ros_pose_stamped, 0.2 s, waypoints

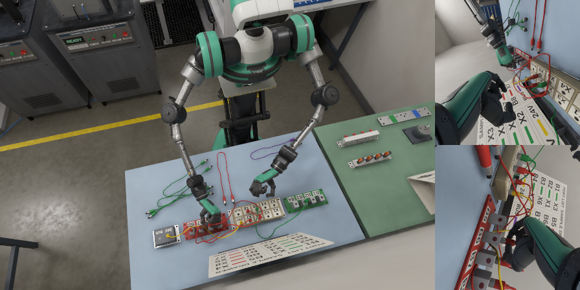R 649 -373 912, 79 -41 -46, 50 86 10, 1, tips 14 36 105, 18 58 108, 7 45 62, -10 43 56, -22 41 51. L 604 -118 1017, 84 -22 -49, 26 97 1, 14, tips 17 -26 106, 17 -67 107, 6 -43 74, -10 -40 66, -21 -39 59. Base. Camera 826 -346 2021, -46 9 -88, 24 97 -3
right_pose: {position: {x: 0.6488, y: -0.3733, z: 0.9117}, orientation: {x: 0.247, y: 0.817, z: -0.097, w: 0.512}}
right_gripper: {position: 0.0010}
right_thumb: {thumb_x: 0.0142, thumb_y: 0.0356, thumb_z: 0.1049}
right_index: {index_x: 0.0183, index_y: 0.0579, index_z: 0.1077}
right_middle: {middle_x: 0.0067, middle_y: 0.0454, middle_z: 0.0623}
right_ring: {ring_x: -0.0102, ring_y: 0.0428, ring_z: 0.0557}
right_little: {little_x: -0.0217, little_y: 0.0415, little_z: 0.0506}
left_pose: {position: {x: 0.6038, y: -0.1184, z: 1.0174}, orientation: {x: 0.114, y: 0.857, z: -0.062, w: 0.499}}
left_gripper: {position: 0.0142}
left_thumb: {thumb_x: 0.0169, thumb_y: -0.0262, thumb_z: 0.1062}
left_index: {index_x: 0.0172, index_y: -0.0674, index_z: 0.1073}
left_middle: {middle_x: 0.0064, middle_y: -0.0435, middle_z: 0.0738}
left_ring: {ring_x: -0.0096, ring_y: -0.0401, ring_z: 0.0656}
left_little: {little_x: -0.0211, little_y: -0.0392, little_z: 0.0595}
base: {forward: 0.0000, left: 0.0000, turn_left: 0.000}

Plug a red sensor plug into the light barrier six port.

right_pose: {position: {x: 0.6486, y: -0.3748, z: 0.9093}, orientation: {x: 0.246, y: 0.819, z: -0.103, w: 0.508}}
right_gripper: {position: 0.0000}
right_thumb: {thumb_x: 0.0198, thumb_y: 0.0555, thumb_z: 0.0926}
right_index: {index_x: 0.0235, index_y: 0.0368, index_z: 0.0938}
right_middle: {middle_x: 0.0067, middle_y: 0.0446, middle_z: 0.0629}
right_ring: {ring_x: -0.0101, ring_y: 0.0428, ring_z: 0.0556}
right_little: {little_x: -0.0212, little_y: 0.0414, little_z: 0.0506}
left_pose: {position: {x: 0.6051, y: -0.1201, z: 1.0160}, orientation: {x: 0.115, y: 0.857, z: -0.062, w: 0.498}}
left_gripper: {position: 0.0145}
left_thumb: {thumb_x: 0.0172, thumb_y: -0.0253, thumb_z: 0.1064}
left_index: {index_x: 0.0173, index_y: -0.0674, index_z: 0.1079}
left_middle: {middle_x: 0.0064, middle_y: -0.0435, middle_z: 0.0739}
left_ring: {ring_x: -0.0096, ring_y: -0.0405, ring_z: 0.0653}
left_little: {little_x: -0.0213, little_y: -0.0388, little_z: 0.0587}
